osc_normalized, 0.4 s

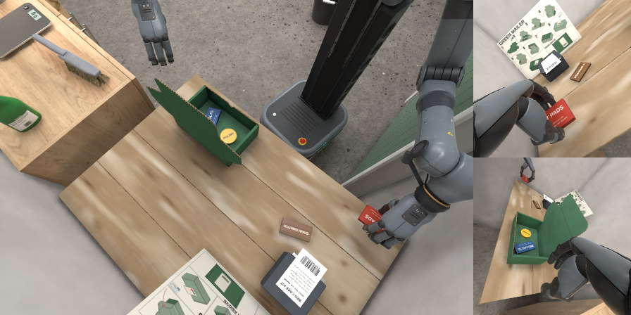R 611 -218 208, 5 -4 -100, 44 90 -1, 40, tips 17 19 123, 26 75 125, 6 75 125, -15 75 121. L 477 503 97, -1 1 -100, -99 -14 0, 44, tips 17 -15 124, 26 -76 124, 6 -76 125, -15 -75 121. Base. Camera 783 318 754, -20 -27 -94, -76 65 -2

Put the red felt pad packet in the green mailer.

[0.000, 0.000, 0.000, 0.000, 0.000, 0.000, 0.18, 0.000, 0.000, 0.000, 0.000, 0.000, 0.000, 0.000, 0.000, 0.000, 0.000, 0.000, 0.000, 0.078, -0.543, 0.084, -0.001, -0.002, -0.325, 0.38, 0.000, 0.000, 0.000, 0.000, 0.000, 0.000, 0.000, 0.000, 0.000, 0.000, 0.000, 0.000, 0.000, 0.000, 0.000]
